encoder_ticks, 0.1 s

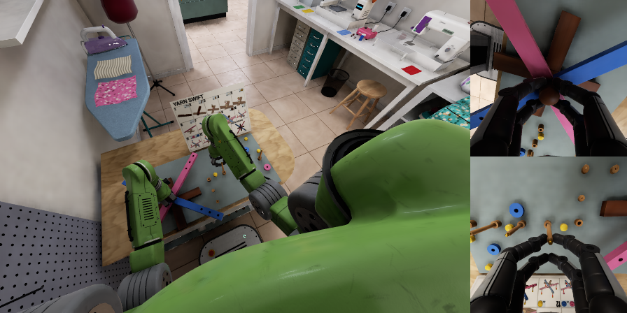R joints -11 -19 67 60 126 140 46, 469 -122 134, 0 0 -100, -2 100 0, 4, tips 18 -7 146, 18 13 146, -18 4 146, -18 -6 146. L joints -6 -42 80 63 136 126 -19, 407 160 104, 0 -1 -100, 95 32 0, 7, tips 18 13 146, 18 -11 146, -18 -9 145, -18 9 146. Torso joints 690. Base. Camera 94 -28 811, 47 -21 -86, -42 -91 0
1923,1831,2816,2734,3484,3638,2570,4,18,-7,146,18,13,146,-18,4,146,-18,-6,146,1977,1572,2961,2762,3596,3482,1827,7,18,13,146,18,-11,146,-18,-9,145,-18,9,146,690,0,0,2048

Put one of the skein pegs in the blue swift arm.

1877,1756,2870,2780,3446,3688,2578,0,18,4,141,18,-4,139,-18,-11,139,-18,8,138,1978,1571,2962,2763,3596,3483,1827,0,18,8,144,20,-3,143,-15,-5,144,-16,5,145,690,0,0,2048
